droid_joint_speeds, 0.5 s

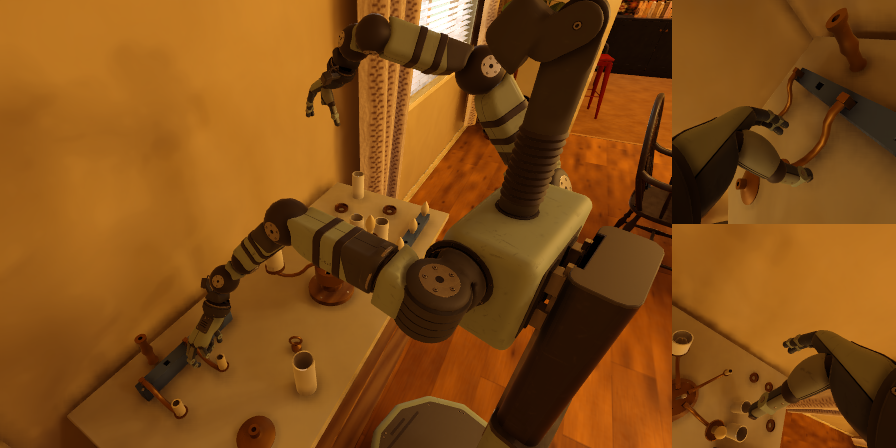R joints 148 -6 57 54 73 -37 -30, 554 -12 1331, 0 0 -100, 100 0 0, 81, tips 13 -11 103, 20 89 104, 5 90 105, -9 34 55. L joints 100 8 -6 65 39 -32 74, 522 442 860, -1 0 -100, 25 -97 -1, 63, tips 12 -2 104, 20 -77 106, 6 -77 106, -8 -34 55. Torso joints 795. Base. Camera -89 561 1642, 58 -55 -60, -70 -72 -2

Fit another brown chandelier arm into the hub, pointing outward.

[0.00, 0.00, 0.00, 0.00, 0.00, 0.00, 0.00, 0.00, 0.000, 0.000, 0.000, 0.000, 0.000, 0.000, 0.000, 0.000, 0.000, 0.000, 0.000, 0.000, -0.24, 0.00, 0.01, -0.23, -0.03, -0.01, 0.04, 0.50, 0.000, -0.026, 0.000, -0.001, 0.020, 0.000, 0.000, 0.023, 0.000, 0.000, 0.000, 0.000, 0.000, 0.000, 0.000, 0.000]
